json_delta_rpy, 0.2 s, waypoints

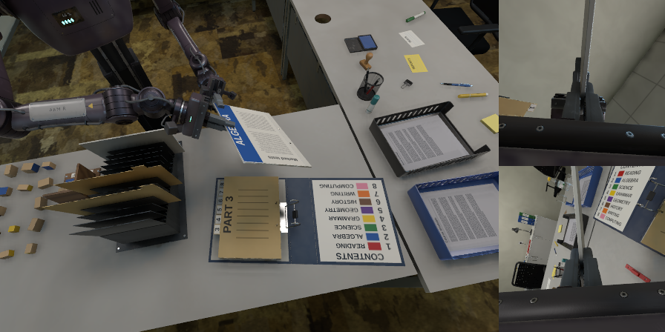R 596 201 1077, 58 72 -38, 16 -56 -81, 4. L 489 220 1043, 93 -19 32, -16 56 81, 4. Base. Camera 982 62 1616, -41 20 -89, 52 85 -5

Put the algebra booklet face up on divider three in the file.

{"right": {"position": {"x": -0.1, "y": 0.1, "z": 0.5}, "rotation": {"roll": 0.0, "pitch": -0.1, "yaw": 0.0}, "grip": 0.20}, "left": {"position": {"x": -0.2, "y": -0.2, "z": 0.3}, "rotation": {"roll": 0.2, "pitch": -0.2, "yaw": 0.0}, "grip": 0.00}, "base": {"forward": 0.1, "left": 0.1, "turn_left": 0.0}}
